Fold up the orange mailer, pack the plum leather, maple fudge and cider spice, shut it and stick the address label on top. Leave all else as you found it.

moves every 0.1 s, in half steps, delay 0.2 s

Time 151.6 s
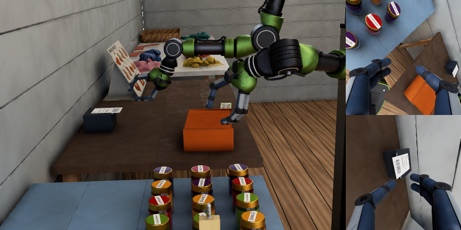C516 R455604700412548505452412505030t500476646i512523646m488523646e581554692 L525586555447584513442453567052t500535645i512466647m488466647e636558584

hold
R497530495502500517500
R494558492501500535500
R489578487501498550500
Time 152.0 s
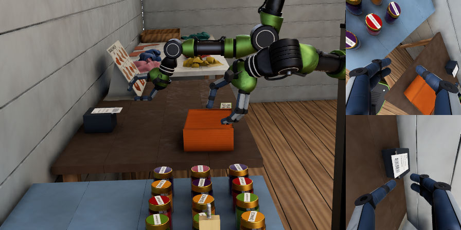C516 R454603701412547504453412502030t500476646i512523646m488523646e581554692 L525586555447584513442453567052t500535645i512466647m488466647e636558584

R481576485502498556500
R468564488503498550500
R453552492502500540500
R439534496502500525500
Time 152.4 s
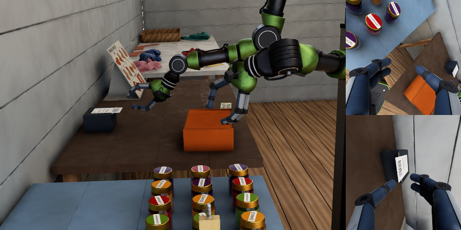C516 R452613700404528503472404501030t500476646i512523646m488523646e583555692 L525586555447584513442453567052t500535645i512466647m488466647e636558584

R432518499
R448506501
hold
hold
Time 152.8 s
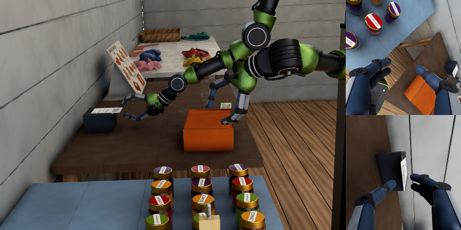C516 R443619699401511503489401501030t500476646i512523646m488523646e571551692 L525586555447584513442453567052t500535645i512466647m488466647e636558584

hold
hold
hold
Rt500504500i500496500m500497500
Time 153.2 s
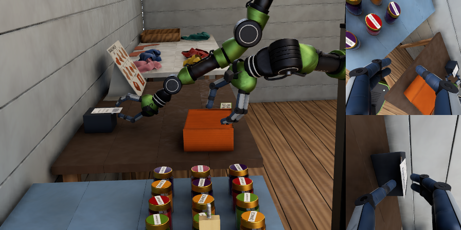C516 R439619699401511503489401500030t500476646i512523646m488523646e566549693 L525586555447584513442453567052t500535645i512466647m488466647e636558584

Rt500505500m500496500
Rt500505500i500496500m500496500
Rt500505500i500496500m500496500
Rt500505500i500496500m500496500
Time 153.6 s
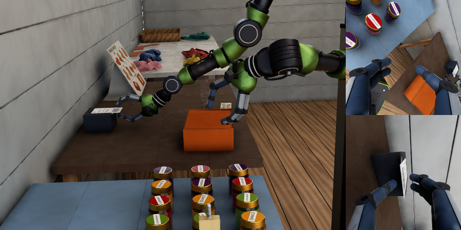C516 R439619699401511503489401500025t500479646i512520646m488521646e566549693 L525586555447584513442453567052t500535645i512466647m488466647e636558584

Rt500505500i500496500m500496500
Rt500505500i500495500m500496500
Rt500505500i500496500m500496500
Rt500505500i500495500m500496500
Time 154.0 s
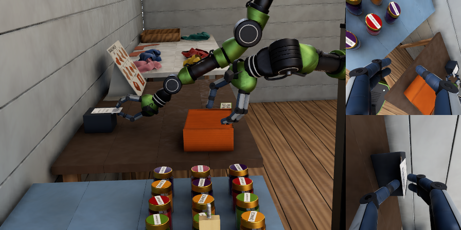C516 R439619699401511503489401500015t500485646i512516646m488516646e566549693 L525586555447584513442453567052t500535645i512466647m488466647e636558584

Rt500505500i500495500m500496500
Rt500505500i500495500m500496500
Rt500505500i500495500m500496500
Rt500503500i500495500m500496500
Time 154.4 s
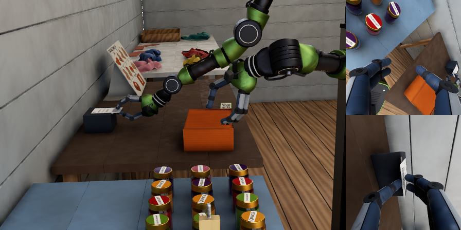C516 R439619699401511503489401500004t500490646i512511646m488512646e566549693 L525586555447584513442453567052t500535645i512466647m488466647e636558584

Ri500499500m500495500
Rt500503499i500497499m500499500
Rt500508496i500494497m500496498
Rt500513493i500490495m500493496
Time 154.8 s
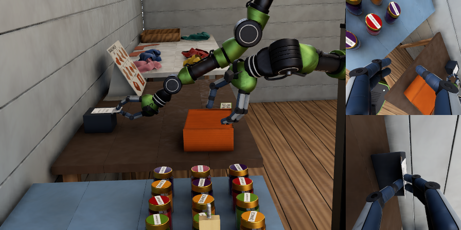C516 R440619699401511503489401501000t500493646i512508647m488509647e566549693 L525586555447584513442453567052t500535645i512466647m488466647e636558584

Rt500514493i500489495m500491496
Rm500491496
hold
hold
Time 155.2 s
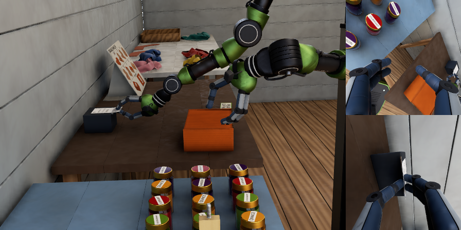C516 R439619699401511503489401501000t500494645i512508647m488508646e566549693 L525586555447584513442453567052t500535645i512466647m488466647e636558584

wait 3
R504496499
R517482498
R530464497
R544450497
R550440499
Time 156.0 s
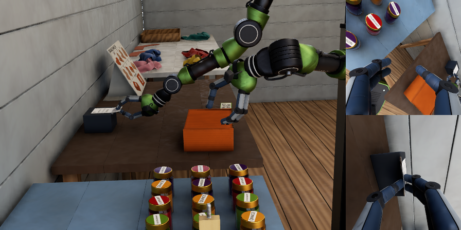C516 R439619699401511503489401501000t500495645i512508647m488508646e566549692 L525586555447584513442453567052t500535645i512466647m488466647e636558584

R550438499t500509495i500491496m500492496
R550440499t500510495i500490496m500491496
R549440496t500511495
R546444498t500509496i500492497m500492497
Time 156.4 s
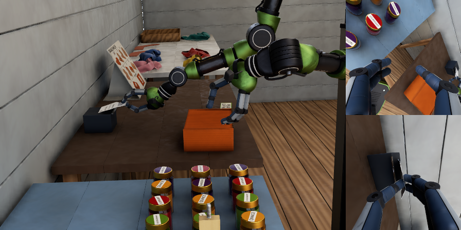C516 R446611699401511503489401500000t500496645i512507646m488508646e579554692 L525586555447584513442453567052t500535645i512466647m488466647e636558584

R536456497t500508496i500493497m500493497
Rt500507497
hold
hold
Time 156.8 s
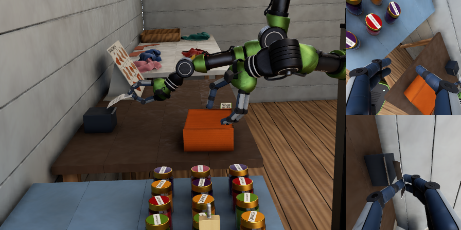C516 R453603698401511503489401501000t500495645i512507647m488508646e590556691 L525586555447584513442453567052t500535645i512466647m488466647e636558584

R502498501
hold
R509496496 L501500504497504503500t500496500i500505500m500504500
R546488475501500496500 L500506531478530513500t500488500i500512500m500512500
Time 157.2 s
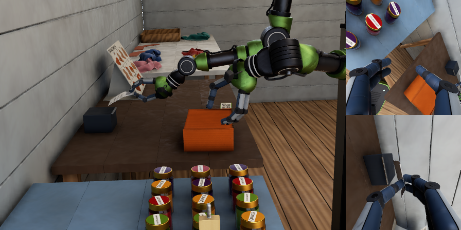C516 R454602698401511503489401500000t500495645i512507647m488508646e591557691 L525586555447584513442453567052t500535645i512466647m488466647e636558584

R588478449501498490500 L500512564459558524500i500512500m500512500
R623470425502500486500 L500518589441582534500t500488500i500513500m500512500
R639466412500500485500t500508496 L500518601436594539500t500491500m500508500
R645474406500502485500t500510495i500492496m500492496 L500520603435600543500t500494498i500506498m500505498
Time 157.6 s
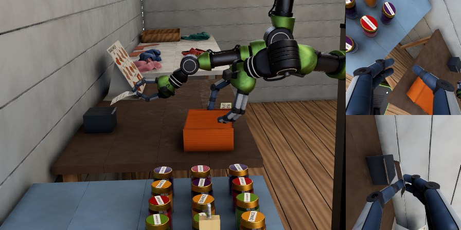C516 R459601695401513503487401500000t500495645i512507647m488508646e596557690 L524587559444582512452456576034t500526645i512475647m488475647e637558584

R646482402500504485500t500511495i500491496m500491496 L500520603437602543500t500498500i500504500m500503500
R646490400501506488500i500490496m500490496 L498522601439604544500t500496499i500504499m500503499
R646492400502508492500 L499522599439604544500t500488496i500510497m500509497
R650494407505508497500 L498520595441606544500t500499500i500501500m500501500
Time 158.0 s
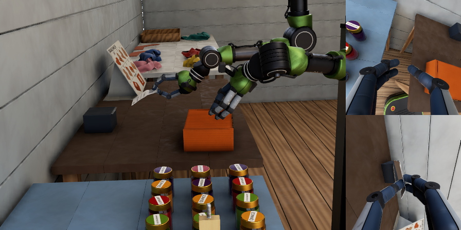C516 R480597682402521504479402500000t500495645i512507646m488508646e616557691 L523590574435574515503483599017t500518644i512484646m488482646e637558584

R655494414506508502500 L500518595445606545500t500494498i500506498m500505499
R660498424505506505500 L500516593447608544500t500504503i500497502m500498502
R663502429 L501514591452608543500t500498500i500502500m500501500
R661508429497502503500 L498512588454608542500t500504502i500496501m500498501
